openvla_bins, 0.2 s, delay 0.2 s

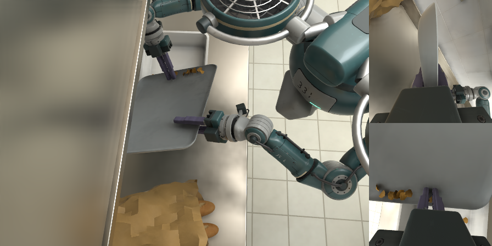R -46 -160 1191, 33 74 58, -92 12 37, 7. L -11 3 969, -82 -6 56, -35 -73 -59, 18. Camera 2055, -6 -40 -92

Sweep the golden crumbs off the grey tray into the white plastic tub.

127 120 130 128 128 128 27 128 128 128 128 128 128 38
